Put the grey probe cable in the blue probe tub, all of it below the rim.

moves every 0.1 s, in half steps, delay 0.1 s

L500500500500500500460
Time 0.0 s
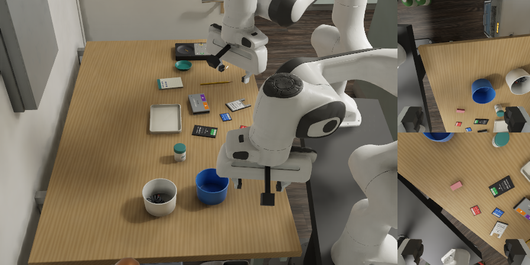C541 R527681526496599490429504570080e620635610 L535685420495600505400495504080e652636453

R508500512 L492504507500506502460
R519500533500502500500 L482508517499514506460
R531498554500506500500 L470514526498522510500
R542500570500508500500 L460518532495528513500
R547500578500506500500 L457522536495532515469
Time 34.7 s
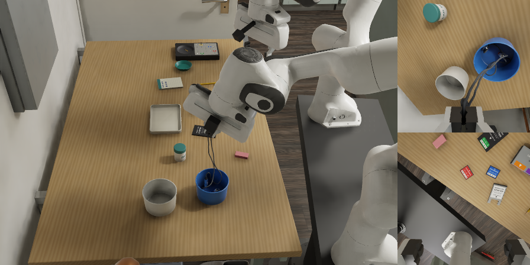C541 R549681562495599491437504577080e651632634 L509706490471595510586531459004e633631445

hold
hold
hold
hold
hold
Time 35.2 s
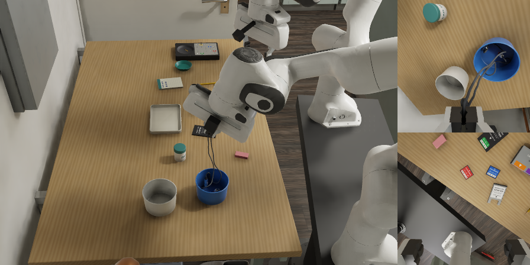C541 R549681562495599491437504577080e651632634 L509706490471595510586531459004e633631445

hold
L494512501500500498500
L487524501499500496500
L485534501497500493500
L487536501498500491500
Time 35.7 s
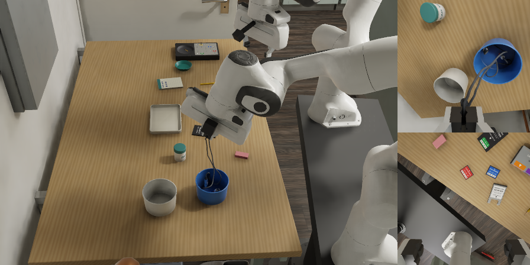C541 R549681562495599491437504577080e651632634 L507710490474596509587527458004e629631446

L491538502498500491500
L494540501496500491500
L498540500496500491500
L498538500496500491500
L500534500496500491500
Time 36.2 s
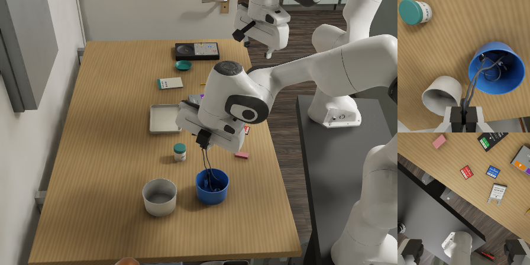C541 R549681562495599491437504577080e651632634 L506721490483598506589518458004e620631449

L500526502497500493500
L500516500499500496500
L500504500
hold
hold
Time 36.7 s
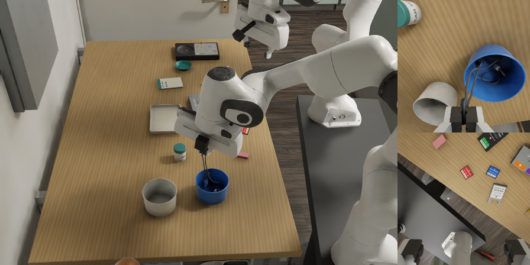C541 R549681562495599491437504577080e651632634 L506725490487599505589514457004e617631450

hold
hold
hold
hold
hold
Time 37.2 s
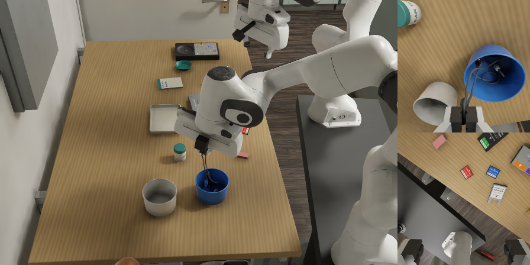C541 R549681562495599491437504577080e651632634 L506725490487599505589514457004e617631450

hold
hold
hold
hold
hold
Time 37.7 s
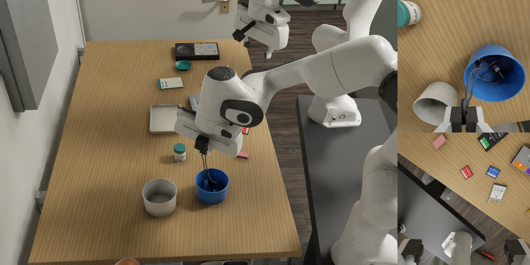C541 R549681562495599491437504577080e651632634 L506725490487599505589514457004e617631450

hold
L508508491498500498500
L514516481499498496500
L518524473497498493500
L520530472496500491500
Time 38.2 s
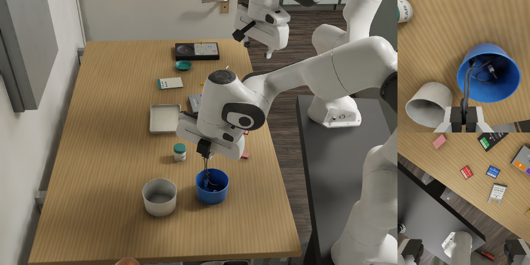C541 R549681562495599491437504577080e651632634 L508728487489599504590511458004e618631450

L520538474496500489500
L518542475496500489500
L514548481496500489500
L509552486496500491500
L504552493
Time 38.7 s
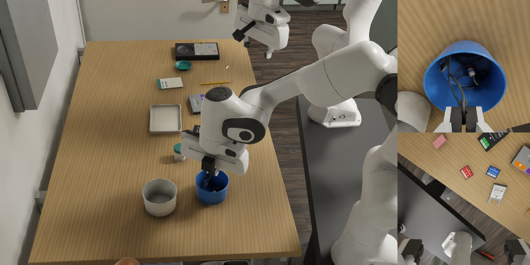C541 R549681562495599491437504577080e651632634 L513740481499600500591501458004e613632450

L500550498500500498500
L500542502
L497536503
L497528505
L499520504
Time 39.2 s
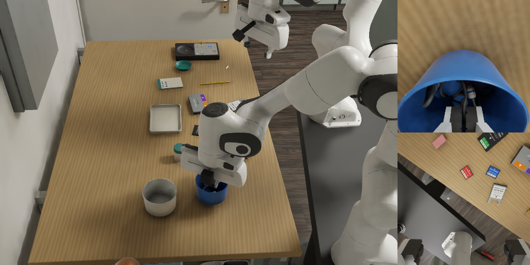C541 R549681562495599491437504577080e651632634 L512751481500600500591500458004e605633453

L500510502
hold
hold
hold
hold
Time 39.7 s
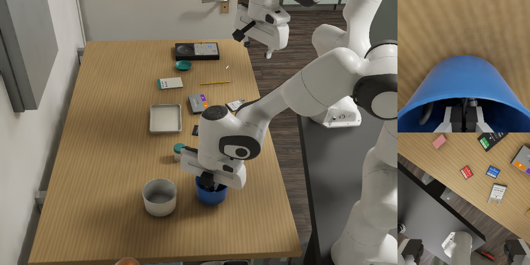C541 R549681562495599491437504577080e651632634 L512752481500600500591500458004e604633453

hold
hold
hold
L500500500500500500520
hold
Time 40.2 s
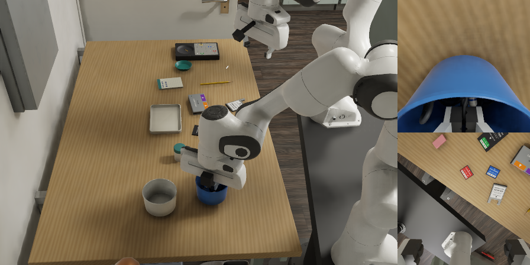C541 R549681562495599491437504577080e651632634 L512752481500600500591500458004e604633453

hold
hold
hold
hold
L500490500
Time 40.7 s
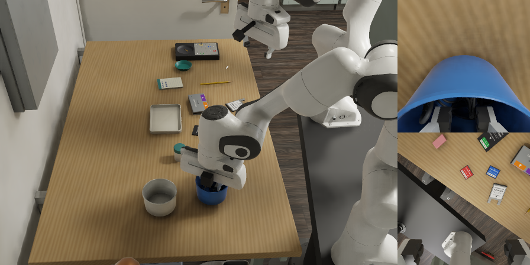C541 R549681562495599491437504577080e651632634 L512752481500600500591500458024e604633453

L500470500
L498444498501500504500
L499420496503500513500
L502404490506500522540
L504398480510500531540
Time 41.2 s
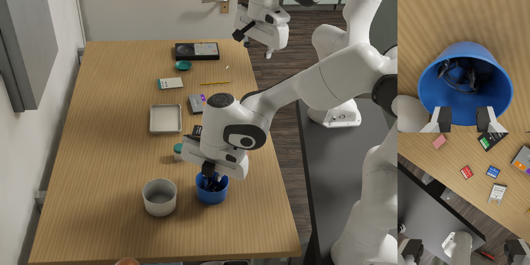C541 R549681562495599491437504577080e651632634 L512735480490600503590510458024e618631449

L509404467511500533540
L514412456511500533540
L514422452509500535529
L514434452509500535500e591524477
L512454464509500526500e567520484
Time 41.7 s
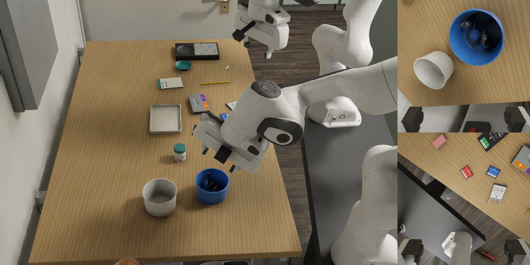C541 R549681562495599491437504577080e651632634 L516712469458590513581543460080e647635440

L504480482503500513500
hold
hold
hold
L495514515502490492460
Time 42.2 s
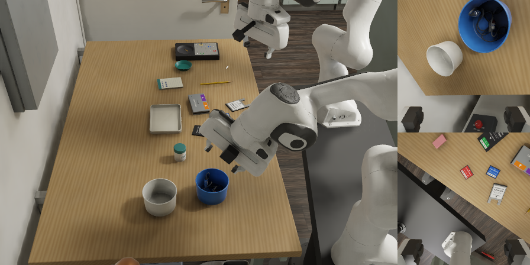C541 R549681562495599491437504577080e651632634 L516709467453587514578548461080e651636439

L489526530503480486460
L485536540502476482460
L487538540500472480500
L487540540500470480460
L488540538502470480474
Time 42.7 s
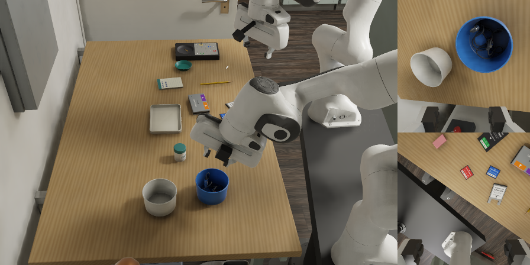C541 R549681562495599491437504577080e651632634 L513719477467594505593534483040e637632447

L489540532502472480500
L489540530502472480500
L492538529502470480500
L493536525502470480500
L495536522502472480500
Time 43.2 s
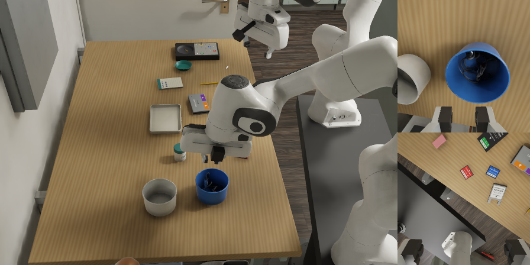C541 R549681562495599491437504577080e651632634 L510730485485599500598515511022e621631452

L496536518502472480500
L497532514502474482500
L498524510501480484500
L499512504500488492500
hold
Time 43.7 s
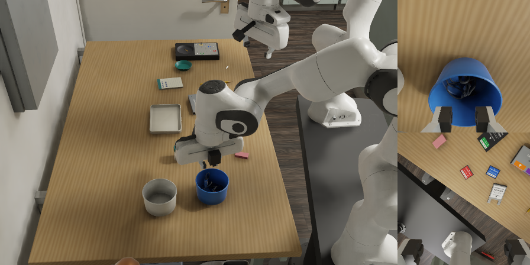C541 R549681562495599491437504577080e651632634 L510737488500600500595500533022e610632454

hold
hold
L500524500502502500500
L500544500
L500548498
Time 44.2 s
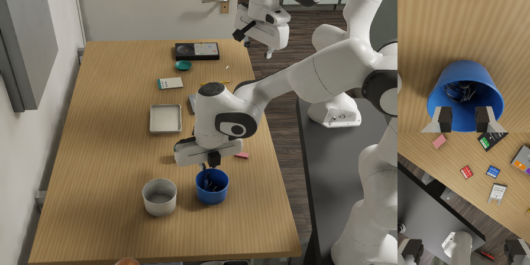C541 R549681562495599491437504577080e651632634 L510742488500600501595500532022e608633454

L500534500
L500524500
L502522500500500498485
L500508500500500500500
L500500500
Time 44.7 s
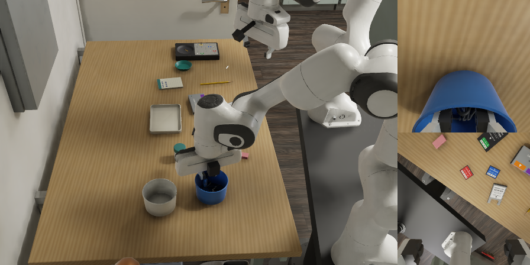C541 R549681562495599491437504577080e651632634 L510748488500600501595500532017e604634454

hold
L500500500500500500497
hold
L500500498500500500504
L503502488
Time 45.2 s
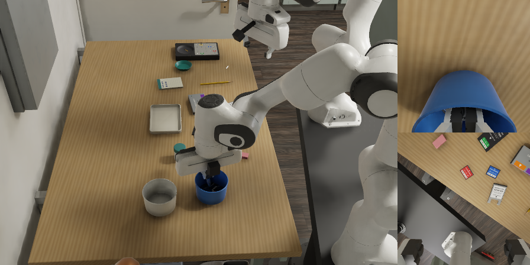C541 R549681562495599491437504577080e651632634 L510748488500600500595500532003e604634454

L503504476
L505510468500500500497
L507514469
L507518475
L502516480500500500508
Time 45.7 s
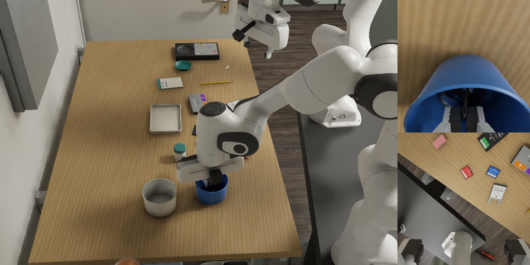C541 R549681562495599491437504577080e651632634 L511751481500600501595500532003e605633453

L503512488
hold
L500500500
hold
hold
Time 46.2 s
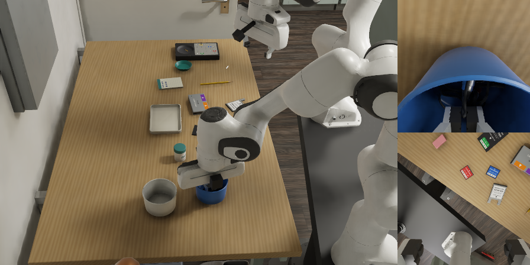C541 R549681562495599491437504577080e651632634 L511752479500600501595500532005e604633453

hold
hold
L500500500500500500517
hold
hold
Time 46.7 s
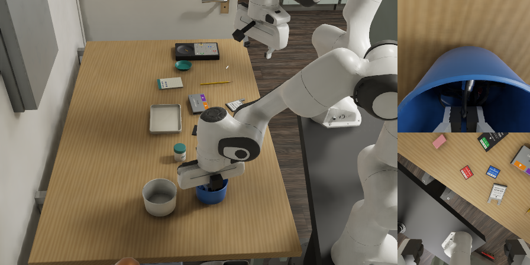C541 R549681562495599491437504577080e651632634 L511752479500600501595500532015e604633453

hold
L500496500
L500478500
L500456500500500502500
L500428498502500509500
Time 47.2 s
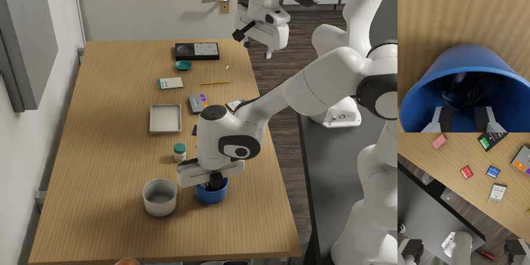C541 R549681562495599491437504577080e651632634 L511747479499600501595500532022e608633453

L501410494504500517540
L505400487509500526540
L509402479509500533540
L515406470509498535540
L518414463511500533531
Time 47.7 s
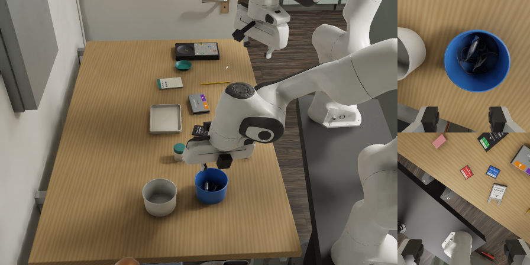C541 R549681562495599491437504577080e650632634 L513721475474596508592522533067e635632449

L519430461511500533500
L516448465510500531500
L511470480506500520500
hold
hold
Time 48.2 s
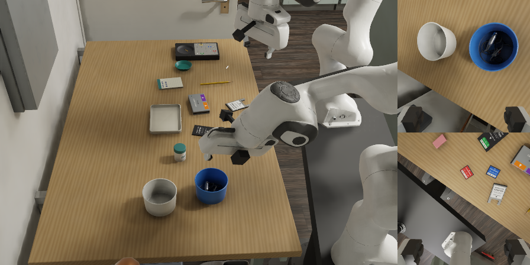C541 R549681562495599491437504577080e651632634 L517709468453587515585539535080e652636445

hold
hold
hold
L500500500
hold
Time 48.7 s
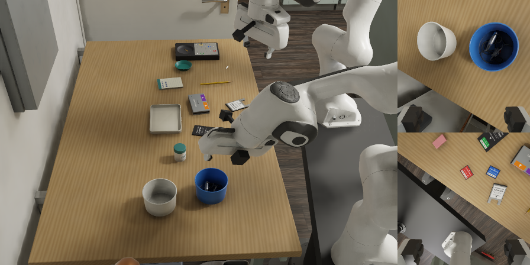C541 R549681562495599491437504577080e651632634 L517709468454588514585539535080e652636445

hold
hold
hold
hold
hold
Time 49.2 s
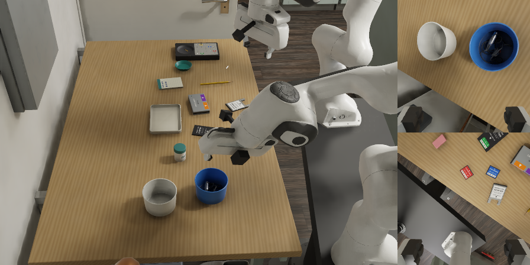C541 R549681562495599491437504577080e651632634 L517709468454588514585539535080e652636445

done
